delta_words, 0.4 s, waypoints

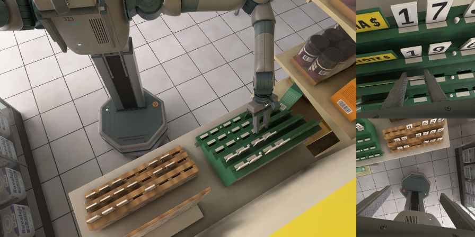R -253 507 477, 0 100 0, -99 0 -14, 128. L 398 968 416, 20 90 -38, -88 0 -48, 43. Base. Camera 1150, 1 90 43, 100 -1 0

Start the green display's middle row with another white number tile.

R right 0 tipaway 0 L down 16 tipaway 0 close 10 B500499500
